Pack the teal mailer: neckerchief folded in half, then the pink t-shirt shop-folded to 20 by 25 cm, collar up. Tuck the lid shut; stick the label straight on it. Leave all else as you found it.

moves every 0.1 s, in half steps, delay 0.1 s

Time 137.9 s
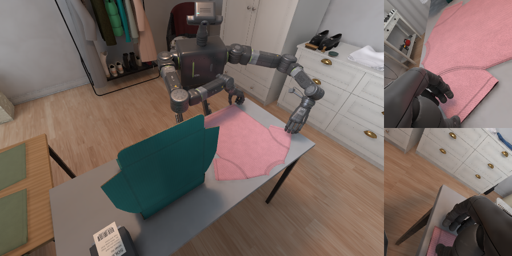C545 R567689493498600503590500543030t515524624i521569625m504570625r487570621l473572609e482642436 L635689431495600499566504575030t515476624i521431625m504431625r487430622l473428609e648638524

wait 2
R498500502 L498500500
R498504500 L498504500
R498508500502500498500 L498508502
R498510498 L498508502
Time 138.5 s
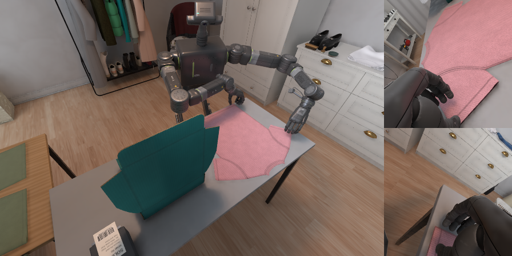C545 R567690493498600503590500543030t515524624i521569625m504570625r487570621l473572609e481643437 L635690431495600499566504575030t515476624i521431625m504431625r487430622l473428609e648639523

R496510499502498496500 L498508502
R498510500 L498508502
R498510500 L498510502
R498510500500500498500 L498508502
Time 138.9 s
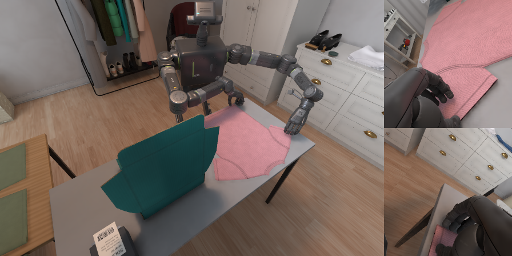C545 R567692492500600504590498543030t515524624i521569625m504570625r487570621l473572609e480646437 L634692431495600500566504575030t515476624i521431625m504431625r487430622l473428609e648639523

R498510500501500496500 L498508502
R498510500 L498508502
R498498502500500500500 L498496502
hold
